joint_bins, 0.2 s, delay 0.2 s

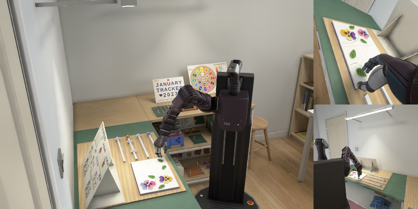R joints 125 12 128 133 -52 -53 -131, 325 -397 859, -7 10 -99, 88 -47 -10, 31, tips 13 17 104, 20 61 105, 5 62 105, -9 34 55, -18 33 50. Torso joints 594. Base. Camera 1783 -24 1819, -89 -24 -39, -25 97 -3

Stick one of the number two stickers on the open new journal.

134 148 110 114 111 130 137 130 128 128 128 128 128 128 128 128 128 128 128 128 128 128 128 128 128 128 128
